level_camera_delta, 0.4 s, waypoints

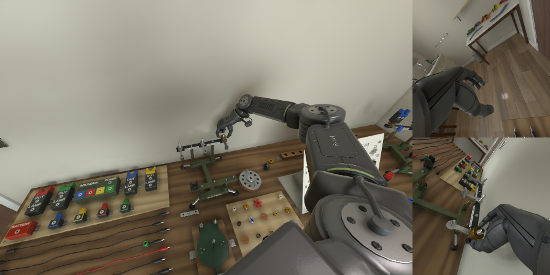R 87 519 562, 0 100 0, -100 0 4, 20, tips 12 17 104, 12 62 105, 5 37 62, -9 34 54, -19 34 47. L -800 432 -72, 0 100 -1, 82 0 57, 44, tips 12 -11 105, 20 -67 105, 6 -68 105, -8 -34 55, -18 -33 50. Base. Head -30 43. Camera 1541, 0 68 73, 100 0 0

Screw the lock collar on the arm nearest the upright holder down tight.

R501500500500500500494t500504500i500495500m500500499r500499502l501499502 L500500499501501501501t500501500i500500500m500500500r500500500l500500500 B501500500 E503500
